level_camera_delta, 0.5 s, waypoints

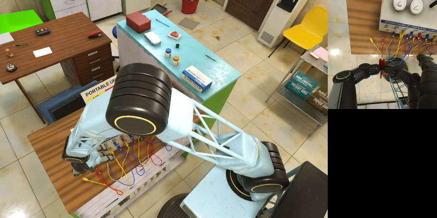R -250 1001 377, -1 99 16, 78 -9 62, 6, tips 0 -18 157, 30 99 174, 0 12 161, -30 100 174. Base. Camera 1303, 8 80 59, 100 -9 0

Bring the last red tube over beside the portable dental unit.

R439604485499498497494t500506496i500496502m500493497r500495502 B500500500
